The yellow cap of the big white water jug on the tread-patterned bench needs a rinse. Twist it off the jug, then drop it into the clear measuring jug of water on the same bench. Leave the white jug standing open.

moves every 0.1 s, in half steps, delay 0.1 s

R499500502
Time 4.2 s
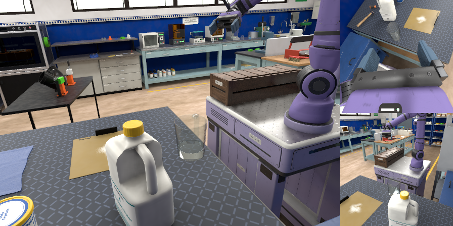C524 R553518509445545429423505563094e651456479

R493502489502500501500
R483506466506500500500
R470512442511500500500
R460516424515500501500
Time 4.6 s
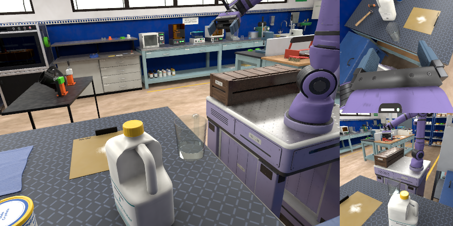C524 R550519504445547431423503563094e653456479

R454516411516498502500
R453516408516498502500
R454516411515500501500
R454514411514500503500
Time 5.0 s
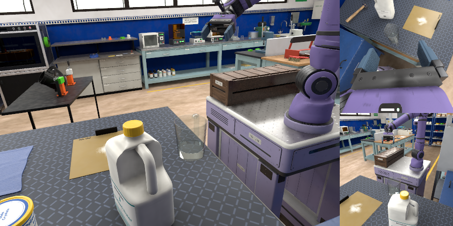C524 R540523485446555436422495562094e655456478

R453512408514498503500
R452512410514498503500
R450512409512500502500
R452512410512500502500
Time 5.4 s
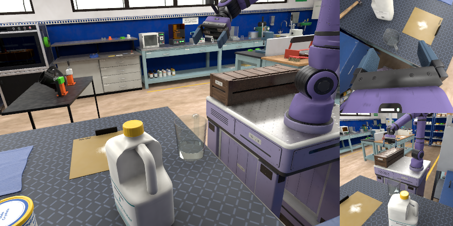C524 R529526464445560442422487561094e652456477

R452512410511498504500
R452512410509498503500
R452512410509498503500
R452510410509498505500
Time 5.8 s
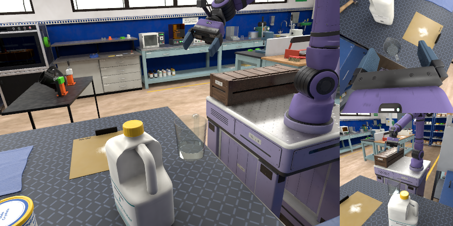C524 R518529443445564446421481558094e643455476

R450510409509498505500
R451510412509498505500
R452512410508498503500
R454514411508498503500e432514477
